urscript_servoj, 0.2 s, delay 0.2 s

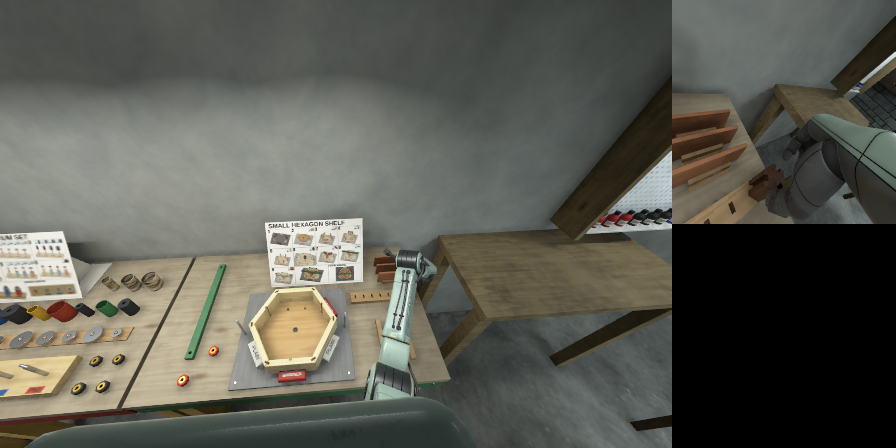R joints -67 26 82 -22 -78 36, 390 585 120, 0 0 -100, 87 50 0, 33, tips 20 20 148, 20 93 150, 8 52 90, -13 48 80. Torso joints 755. Base. Head 86 42. Camera 36 84 902, 5 74 -67, 100 -7 0
servoj([-1.1712, 0.4544, 1.4299, -0.3796, -1.3562, 0.6279])
rq_move(181)
set_thumb([0.020, 0.020, 0.148])
set_index([0.020, 0.093, 0.150])
set_middle([0.008, 0.052, 0.090])
set_ring([-0.013, 0.048, 0.080])
set_torso([0.755])
set_base([0.000, 0.000, 0.0000])
set_head([1.5008, 0.7326])

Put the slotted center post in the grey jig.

servoj([-1.1691, 0.4464, 1.3971, -0.3825, -1.3162, 0.6406])
rq_move(180)
set_index([0.019, 0.092, 0.150])
set_base([0.000, 0.000, 0.0002])
set_head([1.4998, 0.7326])
